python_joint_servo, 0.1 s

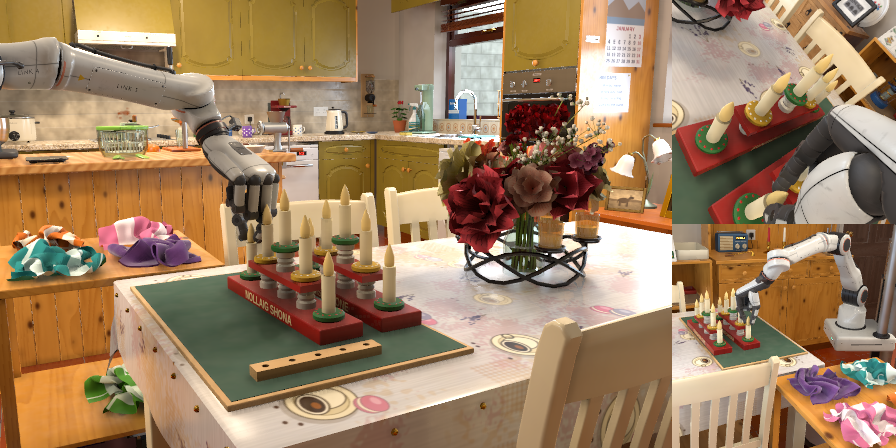R joints -43 32 69 -61 90 61, 635 373 900, -4 3 -100, 80 -60 -5, 2, tips 21 48 177, 24 80 178, 9 63 99, -14 59 88, -31 58 80. Torso joints 333. Camera 695 -863 1136, 8 98 -18, 100 -9 -1
arm.servo_j([-0.743, 0.553, 1.201, -1.070, 1.562, 1.062])
arm.gripper.move(0.002)
arm.move_thumb(0.021, 0.048, 0.177)
arm.move_index(0.024, 0.080, 0.178)
arm.move_middle(0.009, 0.063, 0.099)
arm.move_ring(-0.014, 0.059, 0.088)
arm.move_little(-0.031, 0.058, 0.080)
torso.move(0.333)

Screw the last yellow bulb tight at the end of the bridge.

arm.servo_j([-0.743, 0.554, 1.197, -1.069, 1.564, 1.060])
arm.move_thumb(0.023, 0.045, 0.176)
arm.move_index(0.023, 0.083, 0.178)
arm.move_middle(0.009, 0.063, 0.098)
arm.move_little(-0.030, 0.058, 0.080)
